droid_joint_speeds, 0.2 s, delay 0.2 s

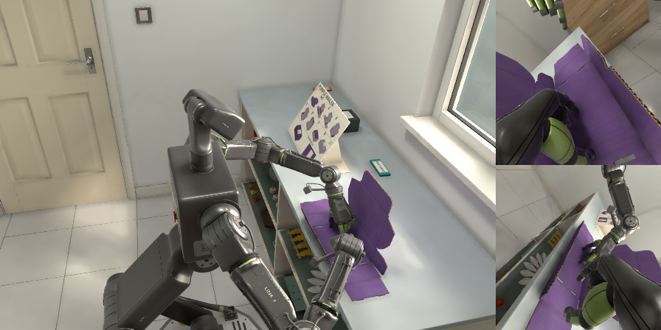R joints 38 58 -39 120 82 -63 -49, 431 -176 870, 37 2 -93, 4 100 4, 30, tips 15 16 124, 15 78 125, 6 44 74, -10 40 66, -21 39 59. L joints 64 28 -74 78 90 -58 -47, 518 40 777, 6 0 -100, -7 100 -1, 44, tips 15 -6 124, 15 -86 125, 6 -43 74, -10 -41 66, -21 -40 59. Torso joints 353. Base. Camera -123 -1035 1905, 22 80 -56, 97 -25 1

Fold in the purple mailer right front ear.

[0.00, -0.55, -0.37, 0.21, -0.93, -0.21, 0.54, 0.68, 0.000, 0.000, 0.000, 0.000, 0.000, 0.000, 0.000, 0.000, 0.000, 0.000, 0.000, 0.000, 0.000, 0.000, 0.000, 0.00, 0.00, 0.00, 0.00, 0.00, 0.00, 0.00, 0.49, -0.005, 0.006, 0.003, 0.000, 0.000, 0.000, 0.000, 0.000, 0.000, 0.000, 0.000, 0.000, 0.000, 0.000, 0.000, 0.000, 0.000, 0.000, 0.00]
